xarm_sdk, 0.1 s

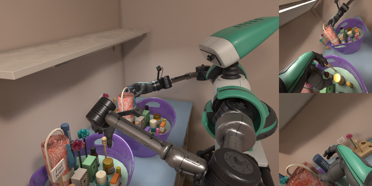R 516 -72 266, 34 90 -26, 94 -35 1, 52, tips 15 13 124, 24 80 126, 6 80 125, -10 40 66, -21 39 60. L 442 339 269, 9 -16 -98, -50 85 -18, 43, tips 15 -18 124, 24 -76 125, 6 -76 125, -10 -40 66, -21 -39 60. Base. Camera 135 889 684, 30 -88 -37, -95 -32 -2
right.set_servo_cartesian([516.1, -72.1, 265.8, 176.9, -74.7, 72.6])
right.set_gripper_position(464)
right.move_thumb(14.6, 12.9, 124.3)
right.move_index(23.9, 80.2, 125.7)
right.move_middle(6.1, 80.4, 125.4)
right.move_ring(-9.6, 40.2, 65.8)
right.move_little(-21.3, 38.9, 59.5)
left.set_servo_cartesian([441.9, 339.2, 269.1, -169.7, -0.3, -149.8])
left.set_gripper_position(383)
left.move_thumb(14.8, -17.6, 124.4)
left.move_index(23.7, -75.8, 125.0)
left.move_middle(6.1, -75.9, 124.9)
left.move_ring(-10.1, -40.0, 66.1)
left.move_little(-21.5, -38.7, 59.8)
base.move(0.0, 0.0, 0.0)

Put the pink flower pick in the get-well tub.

right.set_servo_cartesian([512.4, -81.2, 271.4, 176.9, -74.7, 72.5])
right.set_gripper_position(465)
right.move_thumb(14.7, 12.4, 124.3)
right.move_index(23.9, 80.4, 125.8)
right.move_middle(6.0, 80.5, 125.3)
right.move_little(-21.2, 39.1, 59.6)
left.set_servo_cartesian([441.8, 339.3, 269.1, -169.7, -0.3, -149.8])
left.move_thumb(14.8, -17.5, 124.4)
left.move_index(23.7, -75.9, 125.0)
left.move_middle(6.0, -75.2, 124.8)
left.move_ring(-10.1, -40.0, 65.6)
left.move_little(-21.2, -38.7, 59.8)
base.move(0.1, 0.1, 0.0)
